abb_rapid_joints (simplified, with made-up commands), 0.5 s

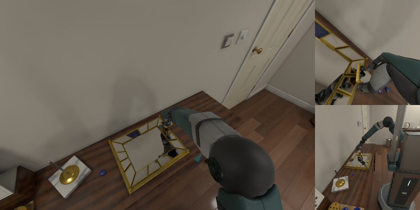R joints -69 41 90 13 -12, 292 610 863, 12 -5 -99, 20 98 -3, 27, tips 16 18 124, 15 74 125, 6 45 62. Torso joints 561. Base. Head 57 46. Camera -16 241 1514, 38 59 -72, 84 -54 0
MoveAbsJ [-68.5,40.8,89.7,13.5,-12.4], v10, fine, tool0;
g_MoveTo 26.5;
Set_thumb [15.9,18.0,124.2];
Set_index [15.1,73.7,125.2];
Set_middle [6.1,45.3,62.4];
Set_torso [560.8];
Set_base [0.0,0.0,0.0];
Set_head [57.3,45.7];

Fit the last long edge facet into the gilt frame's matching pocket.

MoveAbsJ [-79.2,41.9,86.9,16.4,-7.6], v300, fine, tool0;
g_MoveTo 11.3;
Set_thumb [16.7,28.9,122.4];
Set_index [16.2,63.4,123.4];
Set_middle [6.1,45.3,62.3];
Set_base [0.2,0.0,0.0];
Set_head [57.2,45.7];
